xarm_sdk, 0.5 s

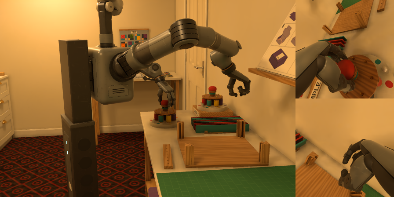R 569 -333 244, 0 0 -100, 94 -35 0, 5, tips 17 31 108, 25 61 109, 6 44 75, -13 41 66. L 455 158 124, 0 0 -100, -30 95 0, 56, tips 17 -10 124, 27 -83 125, 6 -83 124, -13 -40 67. Base. Camera -429 -1401 560, 43 88 -22, 90 -45 -2
right.set_servo_cartesian([569.4, -332.8, 244.2, -179.8, 0.1, 69.8])
right.set_gripper_position(42)
right.move_thumb(17.4, 31.2, 107.8)
right.move_index(25.2, 61.2, 109.1)
right.move_middle(5.6, 43.7, 75.0)
right.move_ring(-13.1, 40.5, 66.5)
left.set_servo_cartesian([455.4, 158.0, 124.3, 179.9, -0.1, -162.3])
left.set_gripper_position(496)
left.move_thumb(17.0, -10.2, 123.5)
left.move_index(26.8, -82.6, 124.6)
left.move_middle(5.6, -82.8, 124.3)
left.move_ring(-13.1, -40.3, 66.6)
base.move(0.0, 0.0, 0.0)

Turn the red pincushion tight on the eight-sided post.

right.set_servo_cartesian([569.1, -332.6, 244.6, -179.9, 0.1, 69.8])
right.set_gripper_position(44)
right.move_thumb(17.4, 30.8, 107.8)
right.move_index(25.5, 61.2, 109.1)
right.move_middle(5.6, 43.7, 75.1)
right.move_ring(-13.3, 40.6, 65.9)
left.set_servo_cartesian([453.4, 158.5, 124.4, 179.9, -0.1, -162.5])
left.set_gripper_position(499)
left.move_thumb(16.6, -9.8, 123.5)
left.move_index(26.4, -82.8, 124.7)
left.move_middle(5.6, -82.1, 124.3)
left.move_ring(-13.1, -40.3, 66.7)
